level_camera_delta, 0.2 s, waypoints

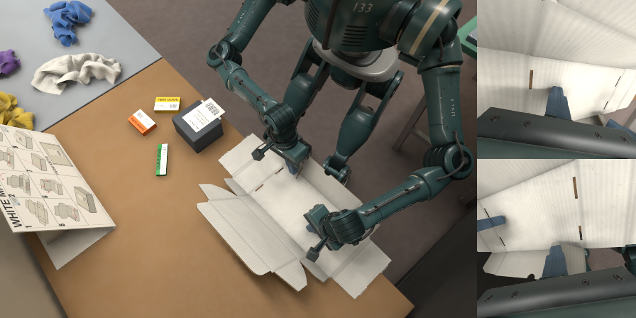R 96 944 476, 21 96 -19, -63 28 72, 0. L 138 985 316, -25 92 29, -57 -38 73, 0. Base. Camera 1001, -6 88 48, 100 7 0

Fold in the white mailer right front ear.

R471459494499501500500 L503510501501500498500 B500500500
